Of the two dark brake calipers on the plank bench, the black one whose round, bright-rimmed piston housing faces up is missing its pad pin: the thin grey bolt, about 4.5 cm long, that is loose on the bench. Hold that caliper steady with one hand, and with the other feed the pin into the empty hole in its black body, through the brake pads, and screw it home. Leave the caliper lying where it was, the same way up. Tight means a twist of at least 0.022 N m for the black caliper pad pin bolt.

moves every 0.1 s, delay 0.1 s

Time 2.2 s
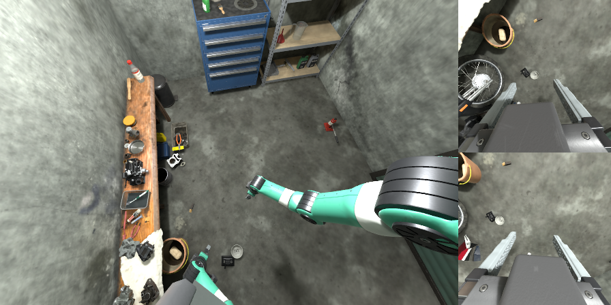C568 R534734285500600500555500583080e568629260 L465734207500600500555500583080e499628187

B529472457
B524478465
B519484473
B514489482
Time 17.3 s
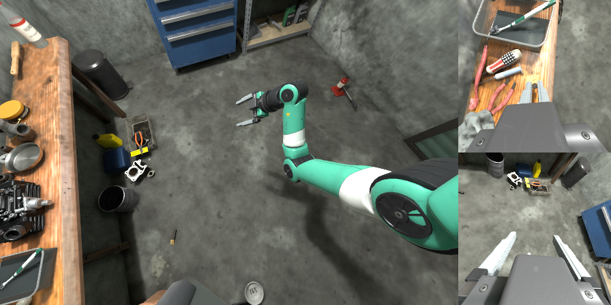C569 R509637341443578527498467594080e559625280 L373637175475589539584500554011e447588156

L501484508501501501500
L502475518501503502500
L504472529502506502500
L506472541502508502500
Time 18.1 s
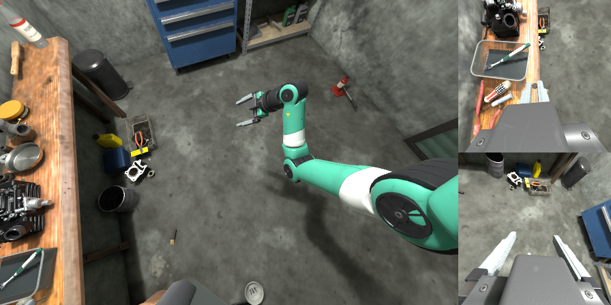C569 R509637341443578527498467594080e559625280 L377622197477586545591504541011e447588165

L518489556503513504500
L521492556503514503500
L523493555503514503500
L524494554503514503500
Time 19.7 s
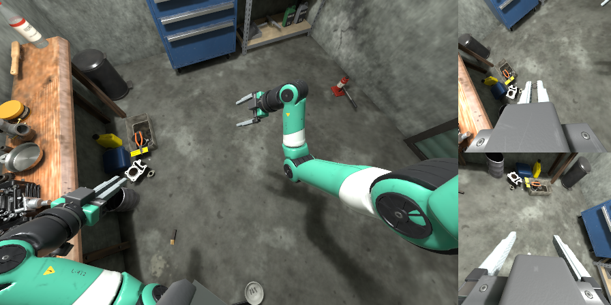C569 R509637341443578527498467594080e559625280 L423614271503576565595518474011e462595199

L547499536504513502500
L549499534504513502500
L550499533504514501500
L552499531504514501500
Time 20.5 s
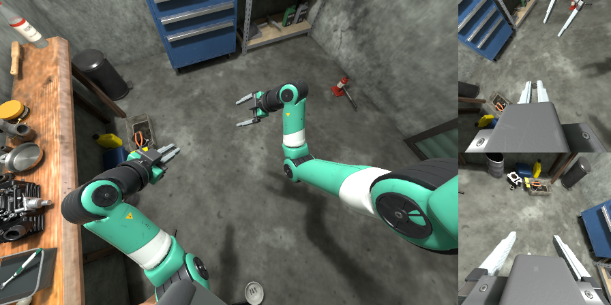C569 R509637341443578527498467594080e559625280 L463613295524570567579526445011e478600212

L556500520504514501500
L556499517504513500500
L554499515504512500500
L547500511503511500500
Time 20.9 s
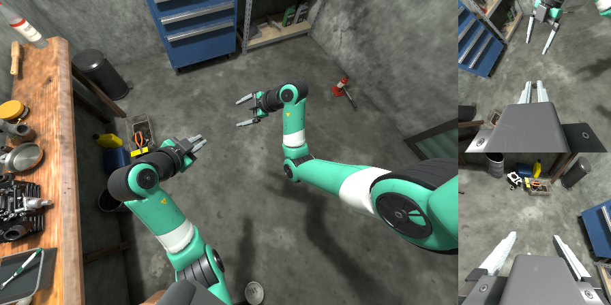C569 R509637341443578527498467594080e559625280 L484613302535567566569530433011e486602216

L537500508503509500500
L522500504
hold
hold
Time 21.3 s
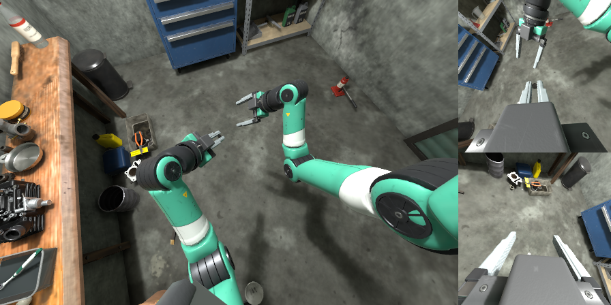C569 R509637341443578527498467594080e559625279 L494613304540565564563532429011e490603217

hold
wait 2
B500500501
B500500504
B500500509
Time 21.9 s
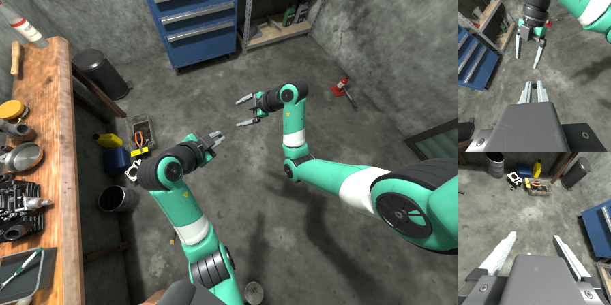C569 R509637340443578526498467594080e559625280 L493613304540565565563531429011e490603217

B500500514
B500500518
B500500523
B500500527
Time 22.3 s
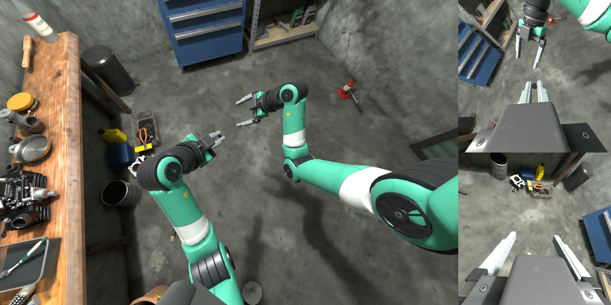C569 R508636346443578525496467594080e559623286 L493612309539565565565531430011e491602223

B500500532
B500500536
B500500540
B500500544
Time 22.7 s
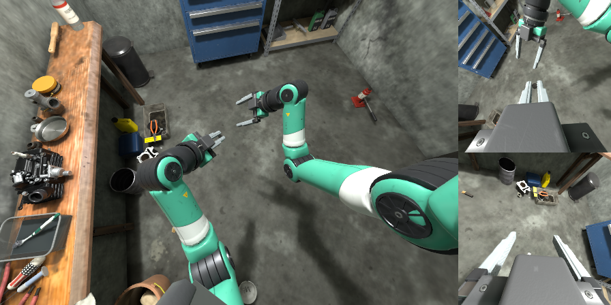C568 R504632344442578525495467594080e555620285 L489609307538565566566531431011e488598220

B500500548
B500500552
B500500556
B500500559
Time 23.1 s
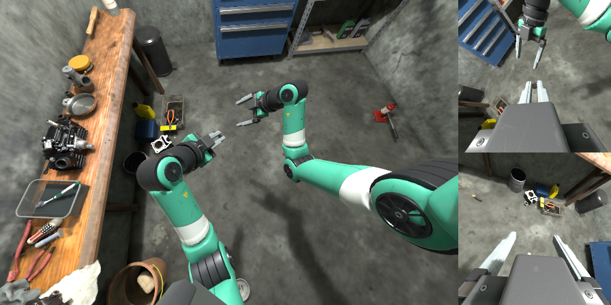C569 R506636347442578524494467594080e559624288 L493612309537565566567531432011e493602222

B500500563
B500500566
B500500569
B500500571
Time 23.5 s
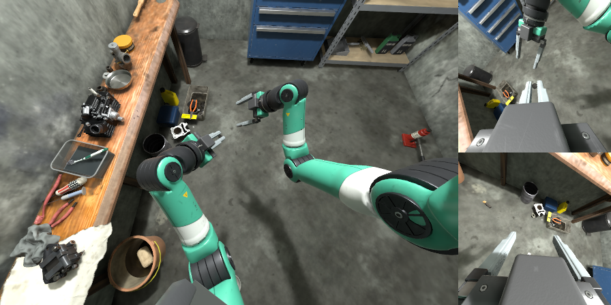C569 R500636344442578523493467594080e553623286 L487612306536565567567531433011e488601219

B500499574
B500499577
B500500579
B500500580
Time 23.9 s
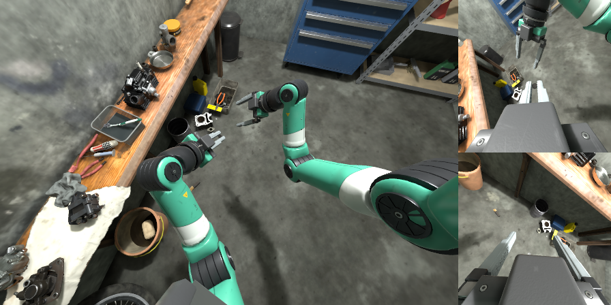C569 R501635343442578523492467594080e555622285 L488611305535565567568531434011e490601218

B500500582
B500500584
B500500585
B500500586
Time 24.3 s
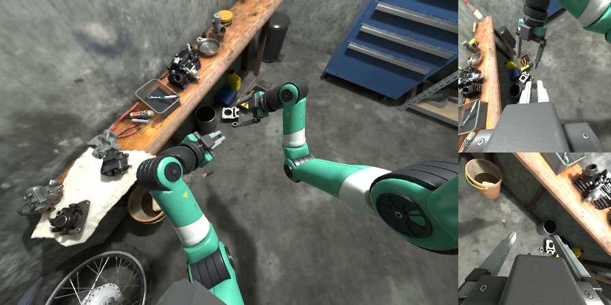C569 R501635341442578522492467594080e555623283 L488611303535565567568531434011e490601216

B500500587
B500500587
B500500587
B500500587
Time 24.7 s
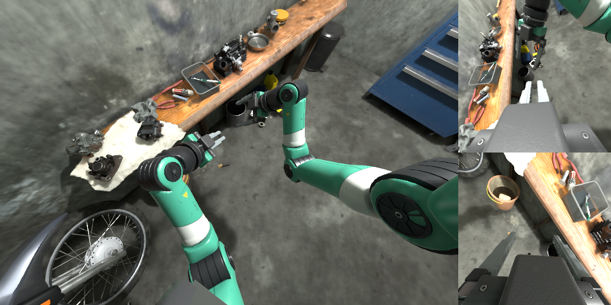C569 R499635336442578522491467594080e553623279 L486611298535565567568531434011e489601211

B500499587
B500499586
B500500586
B500500585
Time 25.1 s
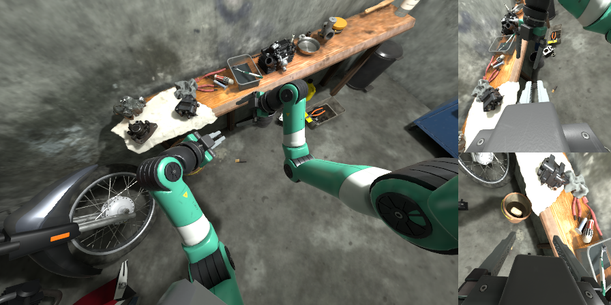C569 R501630342442578524494467594080e556618283 L487607305537565566566531432011e488596220

B500500583
B500500582
B500500580
B500500578
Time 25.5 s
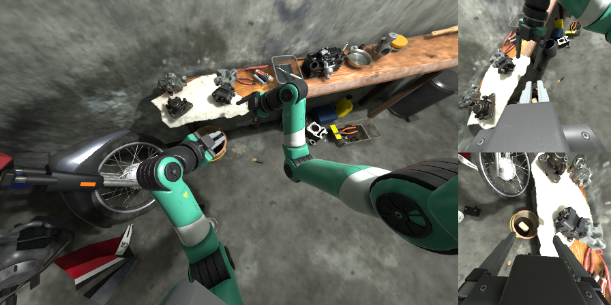C568 R502634345442578522492467594080e555622287 L488610307535565567568531434011e491600220

B500500576
B501500574
B501500571
B500500568
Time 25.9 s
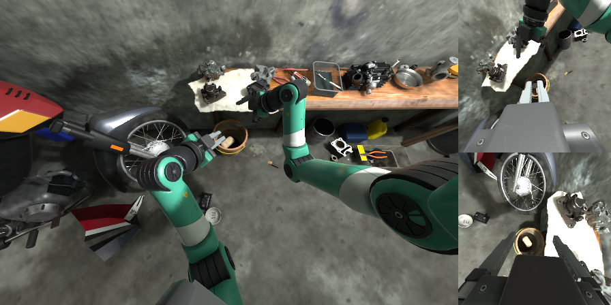C569 R503635340442578523492467594080e556622282 L489611302536565567567531433011e491601216

B500500565
B500500561
B500500558
B500500555
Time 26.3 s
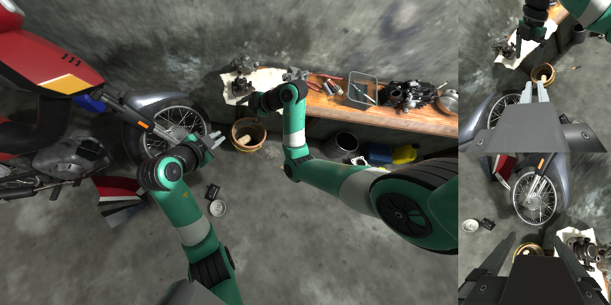C569 R501634344442578523492467594080e554621287 L487610307536565567567531433011e489599220

B500500551
B500501547
B500500543
B500500539
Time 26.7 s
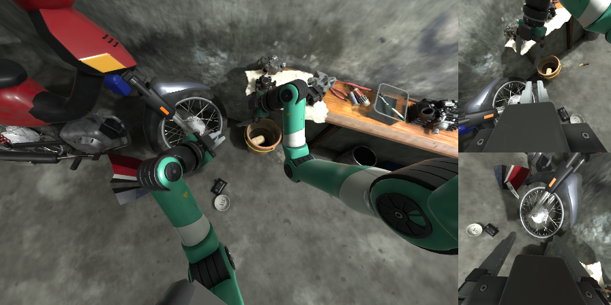C568 R505638340442578524494467594080e558626281 L491614302537565566566531432011e492604216

B500500535
B500500530
B500500526
B500500521
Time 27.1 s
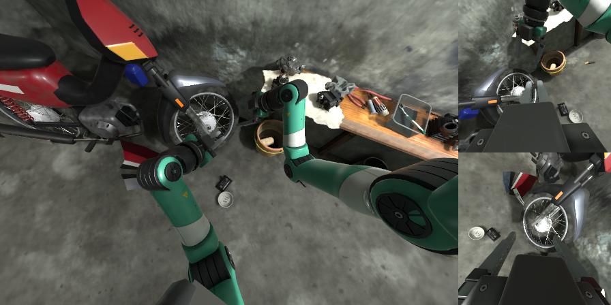C568 R508636346442578524495467594080e560623287 L494612308537565566566531431011e493601222

B500500517
B500500512
B500500508
hold
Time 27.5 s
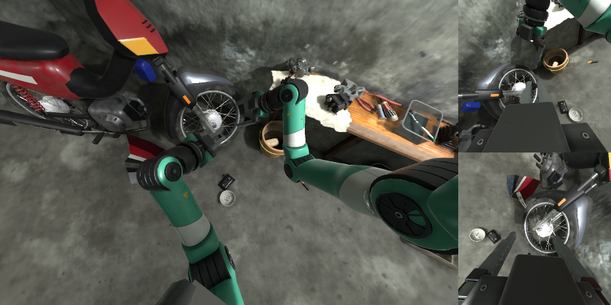C569 R505636345443578525496467594080e556623285 L490612307539565565565531430011e489601221

hold
hold
R508500511498502500500
R517500523496504500500
R529498535495507501500
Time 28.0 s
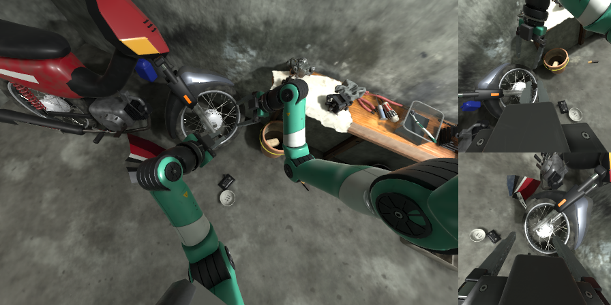C569 R507636346443578525497467594080e556623285 L491612308539565565564531430011e489601221

R536497540494508501500
R542496541493509501500
R545494539493509501500
R548492536494509502500
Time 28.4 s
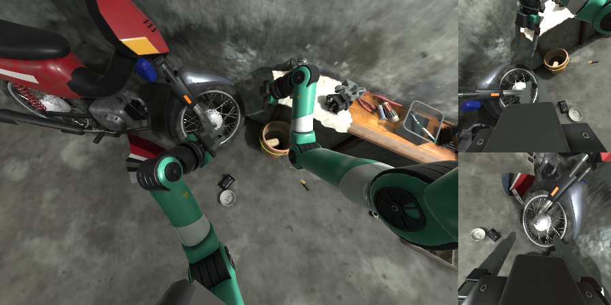C569 R519635359444579524506475597080e561618295 L491612308539565565564531430011e489602221

R550491533494509503500
R553490529494509503500
R554488526494509503500
R555487522495509503500
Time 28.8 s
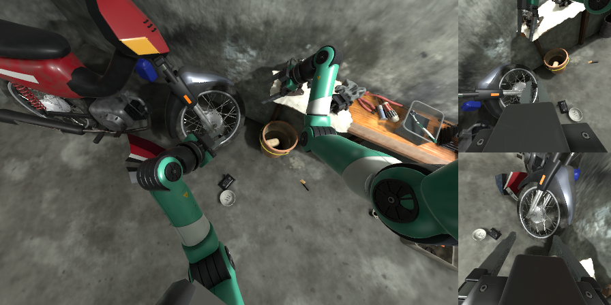C569 R539631373444579523519485597080e572608307 L491612308539565565564531430011e489602221

R555486519495509504500
R556485515495509504500
R555484512496509504500
R549485508497508504500
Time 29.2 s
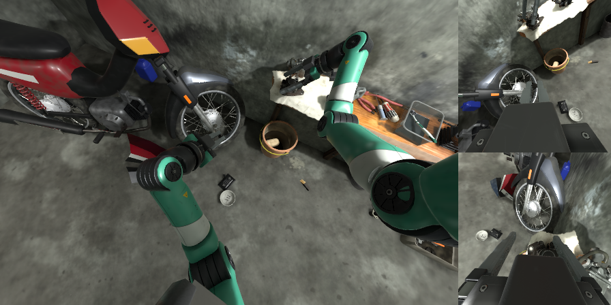C569 R560626380442578524531493595080e584599313 L491612308539565565564531430011e489602221

R541487505497507504500
R531490502498505503500
R523492501498504502500
R516494501
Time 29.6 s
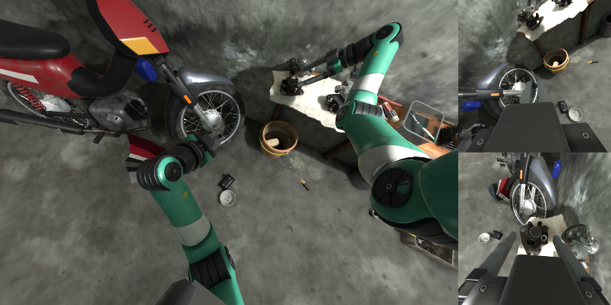C569 R574621382440576526538498592080e592593314 L491612308539565565564531430011e489601221

R512495501499502501500
R508497500
R506498500
R505498500500501500500
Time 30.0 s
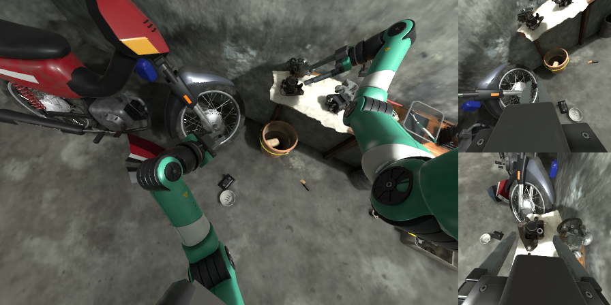C569 R579620382440575527540500592080e594591314 L491612308539565565564531430011e489601221

hold
R502499500
hold
hold
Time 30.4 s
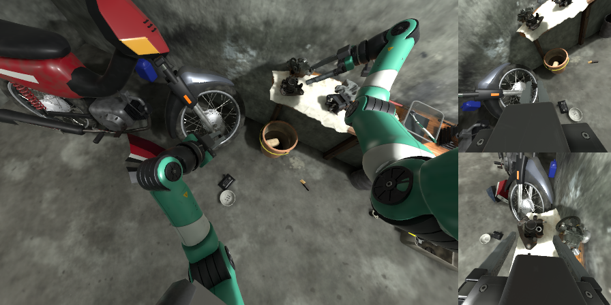C569 R580619382440575527541500591080e594591314 L491612308539565565564531430011e489601221

hold
R493508503
R486517507
R478526510500500501500
R475529511
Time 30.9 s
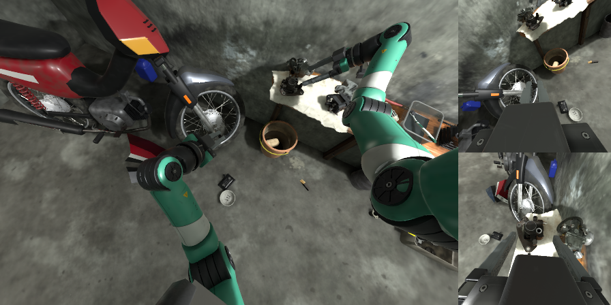C569 R575624384440575527541500591080e592592314 L491612308539565565564531430011e489601221

R476528510
R480524508
R486518506
R489514504
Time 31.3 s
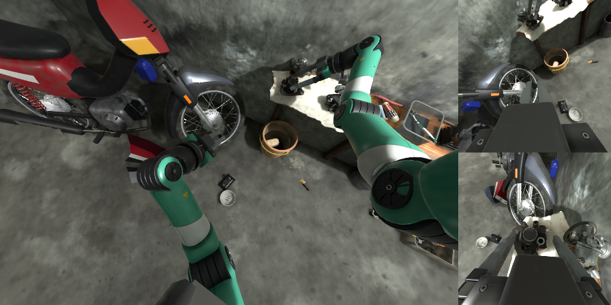C569 R568633387439575527541500591080e587595315 L491612308539565565564531430011e489601221

R493510503
R494508503
R496506502
R497504501
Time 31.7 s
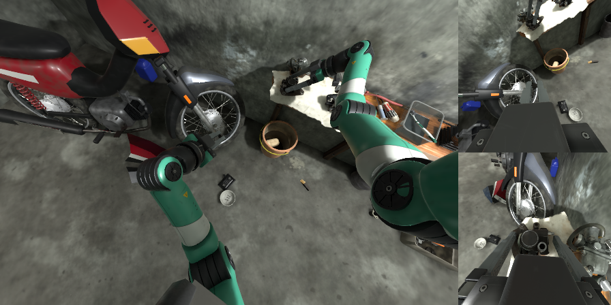C569 R565637388439575527541500591080e586595315 L491612308539565565564531430011e489601221

hold
hold
hold
R500500501500500499460
R500500501500500499460
